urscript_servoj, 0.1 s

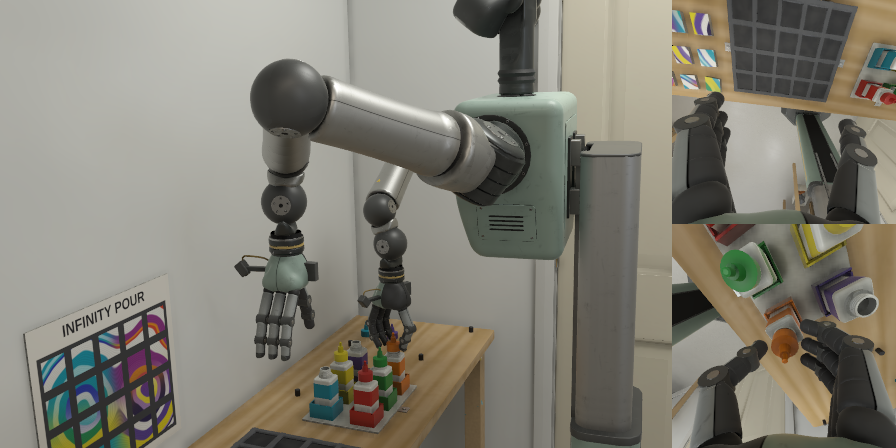R joints 92 38 -129 124 -56 -18 -164, 361 -194 946, -1 0 -100, 89 -45 -1, 39, tips 0 -29 145, 23 27 147, 0 28 147, -23 27 146. L joints 127 55 -133 134 -68 7 -107, 392 275 1125, 0 0 -100, 0 -100 0, 126, tips 0 76 145, 23 -74 147, 0 -74 147, -23 -74 147. Torso joints 906. Base. Camera -159 1394 1575, 37 -91 -20, -93 -37 -4
servoj([1.6066, 0.6654, -2.2561, 2.1558, -0.9812, -0.3173, -2.8670]) # right
rq_move(176) # right
set_thumb([0.000, -0.029, 0.145]) # right
set_index([0.023, 0.027, 0.147]) # right
set_middle([0.000, 0.028, 0.147]) # right
set_ring([-0.023, 0.027, 0.146]) # right
servoj([2.2187, 0.9520, -2.3189, 2.3313, -1.1860, 0.1273, -1.8745]) # left
rq_move(0) # left
set_thumb([0.000, 0.076, 0.145]) # left
set_index([0.023, -0.074, 0.147]) # left
set_middle([0.000, -0.074, 0.147]) # left
set_ring([-0.023, -0.074, 0.147]) # left
set_torso([0.906])
set_base([0.000, 0.000, 0.0000])

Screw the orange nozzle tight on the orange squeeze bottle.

servoj([1.6041, 0.6627, -2.2543, 2.1528, -0.9822, -0.3163, -2.8589]) # right
rq_move(196) # right
set_thumb([0.000, -0.023, 0.145]) # right
set_index([0.023, 0.020, 0.147]) # right
set_middle([0.000, 0.021, 0.147]) # right
set_ring([-0.023, 0.021, 0.146]) # right
set_base([0.000, 0.000, 0.0003])
